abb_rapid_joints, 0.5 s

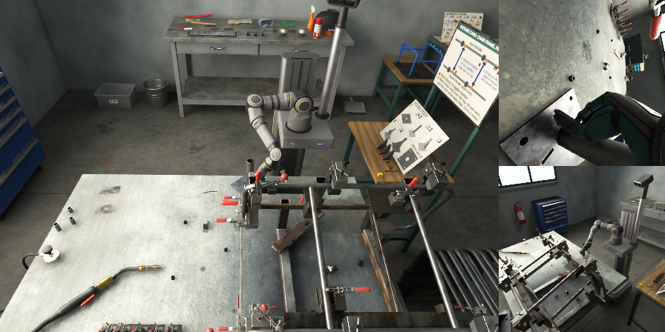R joints 87 87 67 116 50 -86 -107, 368 -249 62, -44 -20 -88, 68 -71 -18, 0, tips 13 32 105, 18 45 103, 4 44 102. Torso joints 569. Base. Camera 1550 -329 1198, -76 3 -66, 1 100 3
MoveAbsJ [86.8,87.2,67.2,115.7,49.7,-85.8,-107.4], vmax, fine, tool0;
g_MoveTo 0.0;
Set_thumb [13.1,32.0,104.8];
Set_index [17.6,44.9,103.4];
Set_middle [4.1,43.9,101.8];
Set_torso [569.4];
Set_base [0.0,0.0,0.0];

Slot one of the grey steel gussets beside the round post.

MoveAbsJ [85.9,87.5,66.5,115.0,49.1,-86.1,-107.0], vmax, fine, tool0;
Set_thumb [13.2,46.0,99.7];
Set_index [17.1,37.8,100.2];
Set_middle [4.2,37.2,97.9];
Set_base [0.1,0.0,0.0];
